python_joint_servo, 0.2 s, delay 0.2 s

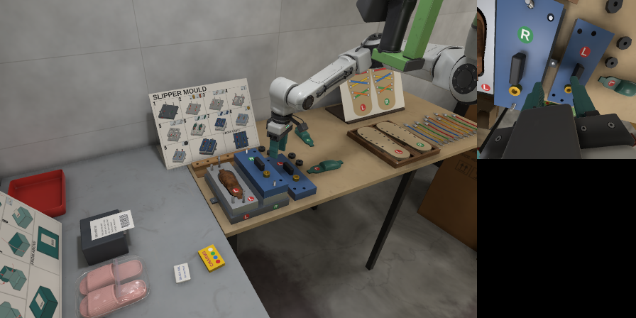R joints 13 85 -109 116 76 -75 73, 712 283 114, 1 0 -100, 53 -85 0, 47. Torso joints 487. Base. Camera -55 762 717, 75 -32 -58, -39 -92 1
arm.servo_j([0.230, 1.478, -1.911, 2.021, 1.325, -1.307, 1.283])
arm.gripper.move(0.047)
torso.move(0.487)
base.move(0.000, 0.000, 0.000)

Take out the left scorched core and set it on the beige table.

arm.servo_j([-0.099, 1.483, -1.850, 1.694, 1.444, -1.304, 0.598])
arm.gripper.move(0.083)
